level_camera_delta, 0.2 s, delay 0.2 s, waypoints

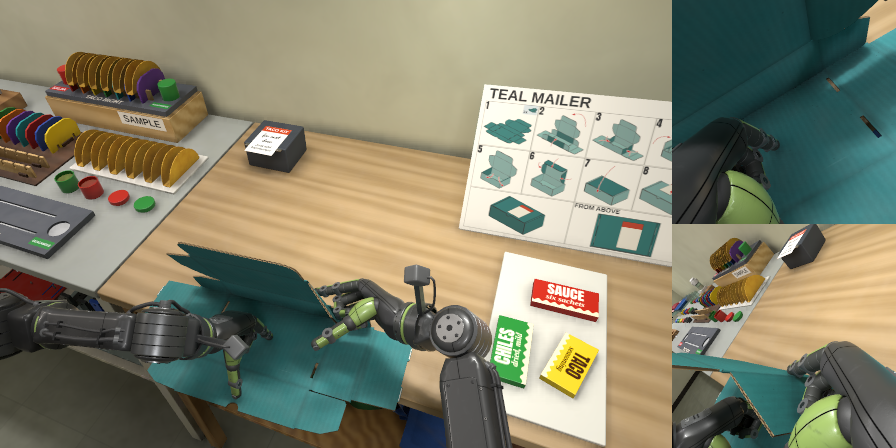R -68 610 430, -95 29 -9, -3 22 98, 71, tips 15 -12 123, 16 104 124, 7 43 75, -10 40 66, -21 39 60. L -194 724 420, 15 98 -13, -34 -7 -94, 72, tips 15 12 123, 15 -106 124, 6 -44 75, -10 -40 67, -21 -39 60. Base. Camera 1580, -5 69 72, 100 7 0

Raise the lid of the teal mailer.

R488514472505502496501t500500500i499502499m500500500r500500501l500500500 L499513499495500503501t500500500i502499500m500500500r500500501l500500500 B500500500
